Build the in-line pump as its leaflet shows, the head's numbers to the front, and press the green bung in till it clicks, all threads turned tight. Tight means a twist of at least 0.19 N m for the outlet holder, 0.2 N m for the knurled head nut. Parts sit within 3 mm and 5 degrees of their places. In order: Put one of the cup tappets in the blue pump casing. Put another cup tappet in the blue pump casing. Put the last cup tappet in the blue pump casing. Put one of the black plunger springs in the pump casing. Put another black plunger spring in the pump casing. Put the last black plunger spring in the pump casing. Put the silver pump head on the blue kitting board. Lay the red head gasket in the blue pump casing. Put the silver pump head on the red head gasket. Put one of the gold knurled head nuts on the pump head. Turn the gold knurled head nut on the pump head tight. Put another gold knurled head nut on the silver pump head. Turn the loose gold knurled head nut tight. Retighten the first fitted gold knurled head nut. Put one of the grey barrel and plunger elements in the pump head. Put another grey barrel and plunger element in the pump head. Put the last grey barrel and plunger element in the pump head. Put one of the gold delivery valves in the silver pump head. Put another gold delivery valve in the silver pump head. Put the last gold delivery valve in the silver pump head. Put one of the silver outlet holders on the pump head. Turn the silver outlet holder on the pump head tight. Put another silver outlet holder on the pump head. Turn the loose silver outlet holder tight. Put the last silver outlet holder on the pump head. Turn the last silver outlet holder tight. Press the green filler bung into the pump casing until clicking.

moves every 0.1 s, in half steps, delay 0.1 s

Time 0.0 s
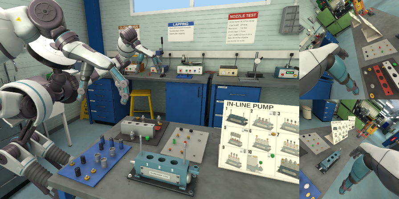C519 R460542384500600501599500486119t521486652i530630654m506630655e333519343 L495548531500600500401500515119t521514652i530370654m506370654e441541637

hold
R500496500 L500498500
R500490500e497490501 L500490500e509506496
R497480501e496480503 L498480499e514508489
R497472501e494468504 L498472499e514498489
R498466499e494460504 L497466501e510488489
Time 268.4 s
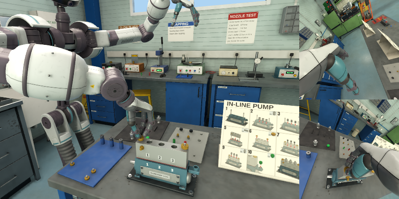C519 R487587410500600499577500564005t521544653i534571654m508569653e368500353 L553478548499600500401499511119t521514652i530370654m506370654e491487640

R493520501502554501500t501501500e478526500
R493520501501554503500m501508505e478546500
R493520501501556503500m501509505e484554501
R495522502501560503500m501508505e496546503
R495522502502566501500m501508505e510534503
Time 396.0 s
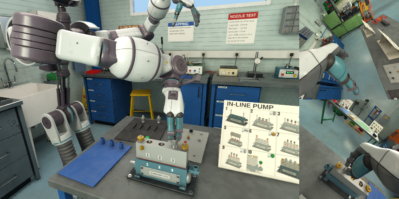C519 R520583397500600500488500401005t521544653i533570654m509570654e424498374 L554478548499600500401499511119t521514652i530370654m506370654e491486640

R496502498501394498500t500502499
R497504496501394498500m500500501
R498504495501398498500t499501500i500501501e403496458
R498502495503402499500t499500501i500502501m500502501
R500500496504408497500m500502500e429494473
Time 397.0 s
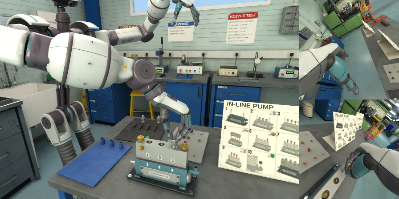C519 R519583397499600499600501499008t521543653i533572655m509572654e390493357 L553478548500600501401499511119t521514652i530370654m506370654e491486640

R501504498503450499500
R502502496503448499500e506514501
R501502498502446501500
R503498499502444501500
R500502500502442501500e525538508
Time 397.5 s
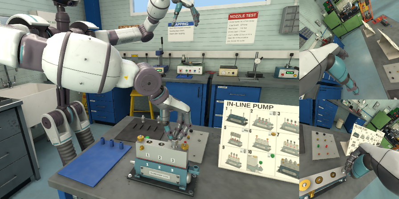C519 R519582396500600499589500546008t521544653i533572655m509572654e391495358 L553478548499600501401499511119t521514652i530370654m506370654e491486640

R501500498502438501500
R501500498502428501500
R501502498501416503500e571532527
R503502499501406503500i500499499
R504500500501400503500e606516551
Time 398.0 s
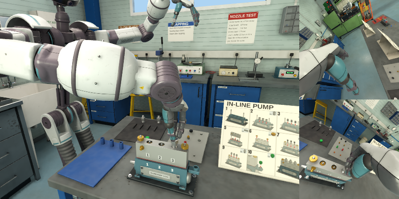C519 R519582396501600499544500590008t521544653i534573655m509572655e402505362 L553478548500600501401499511119t521514652i530370654m506370654e491486640

R504500502500396504500
R502498501498396504500e611500569
R501500503498396504500
R501498503496400503500e587490566
R501500503496434503500
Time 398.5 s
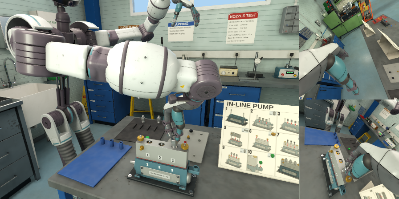C519 R520582396502600501452500588008t521544653i534572654m509572655e428507377 L553478548499600501401499511119t521514652i530370654m506370654e491486640

hold
R497502496498496504500
hold
hold
R502512501
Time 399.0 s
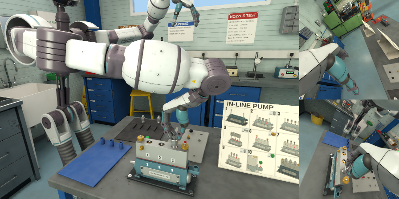C519 R519582396500600501429500570008t521544653i534572654m509573655e435506383 L553478548499600501401499511119t521514652i530370654m506370654e491486640

R502522501497506501500
R500518500498542499500
R499516497500582500500e437510448
R499514493500602500500t501500500m501504503e414506434
R499514493500606500500e400502432
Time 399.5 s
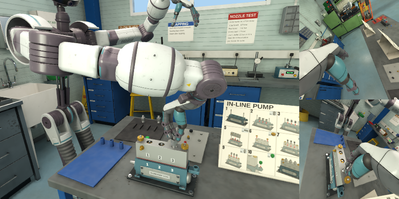C519 R519584397500600499453501588006t521544653i534572654m509569652e429508378 L553479549499600500401499511119t521514652i530370654m506370654e491486640

R499514493501606498500m501506504e390498434
R498514495501604498500m500506505e391494441
R500514496501598498500m500507505e401486452
R500516496504592497500i500500501m500508506e413478463
R500516496504582497500t499500500m501509506e433472473
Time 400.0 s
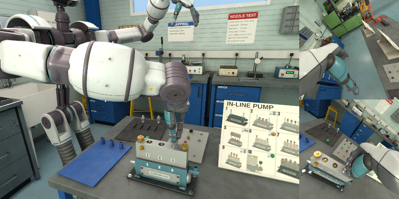C519 R519584397499600498544502590006t522544653i534572654m509568652e404505363 L553478548499600500401499511119t521514652i530370654m506370654e491487640

R500516496501568498500m501510506e453470483
R502516496501560498500m501511506e470468489
R502516496501556498500m500512506e480462495
R500516496502554501500m500513507e488466496
R500518496502552501500m500514507e490488497
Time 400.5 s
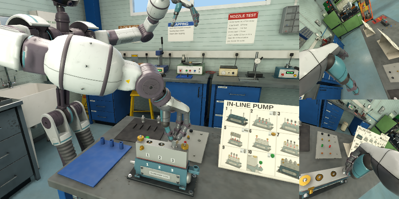C519 R519584397500600499589500546007t521543653i534572655m509568652e392495358 L553478548499600500401499511119t521514652i530370654m506370654e491486640

R500518496500550500500t501501500e488516496
R500518496500550500500m501515507e487534495
R500520496500554500500t501502500m501515507e495536497
R500520496501560503500m501515507e506526501
R501520494502564501500m501516507e518518505
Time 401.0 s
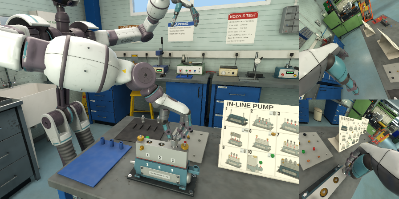C519 R519583397501600500600499500008t521543653i534572655m509570653e389497357 L553478548499600501401499511119t521514652i530370654m506370654e491486640

R502520496500570500500
R500520496499582502500m501516507
R502520496501594503500m501516507e568516525
R503520495501600503500e584514533
R502520496499604502500t501502499e594518541
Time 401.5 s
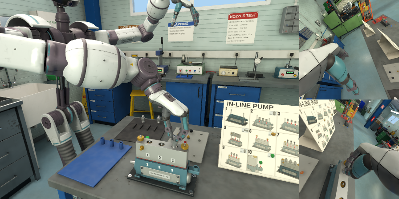C519 R519583397501600501576500435008t521543654i534572655m509572654e399500360 L553478548500600501401499511119t521514652i530370654m506370654e491486640

R500522496499606502500e596524546
R500522496500606504500e593528551
R500522496500606504500m500515506e587534555
R499518497500592504500e573520550
R497508496501552503500t501502500e543494531
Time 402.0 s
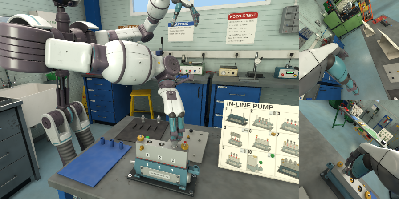C519 R520583397501600500481500402009t522544653i534572655m509573655e425505375 L553478548499600501401499511119t521514652i530370654m506370654e491486640

R497500496499506502500e507478504
R496500496500452500500e469472478
R496502496502414501500t500501500m500500499
R497494496500398500500m500488495
R494502499500394500500t499503499m500488495
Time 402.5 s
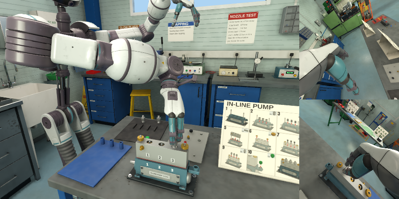C519 R520582397499600500510500400015t523543654i534572655m509583659e416499369 L553478548500600500401500511119t521514652i530370654m506370654e491486640

R496504498501394498500t498503499m500492497
R499502497504396497500t498503499e400494454
R500502496504400497500t498503499
R498502495504406497500e424492473
R498500495504418497500t498503499
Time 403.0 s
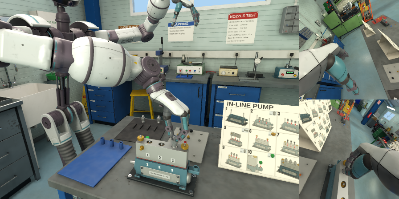C519 R519583397499600499582501443009t522543654i534572655m509572655e398498360 L553478548499600500401499511119t521514652i530370654m506370654e491486640

R500500496504430497500
R501502498503436499500t499503499
R503500499503440499500e488490496
R504500497503444499500
R502500496503446499500
